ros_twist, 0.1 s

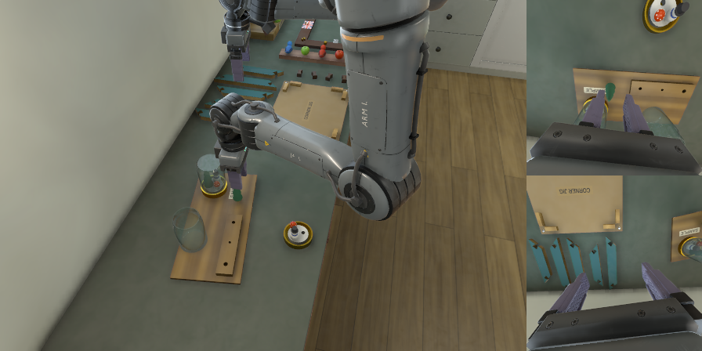R 298 -256 1047, 0 0 -100, 0 100 0, 94. L 258 73 937, 0 0 -100, 9 100 0, 34. Base. Camera 83 683 1657, 12 -65 -75, -99 -14 -4

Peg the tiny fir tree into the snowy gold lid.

right_twist: {linear: {x: 0.000, y: 0.000, z: 0.000}, angular: {x: 0.00, y: 0.00, z: 0.00}}
right_gripper: {position: 0.094}
left_twist: {linear: {x: 0.026, y: -0.013, z: 0.004}, angular: {x: -0.01, y: -0.03, z: 0.06}}
left_gripper: {position: 0.034}
cmd_vel: {linear: {x: 0.000, y: 0.000}, angular: {z: 0.00}}
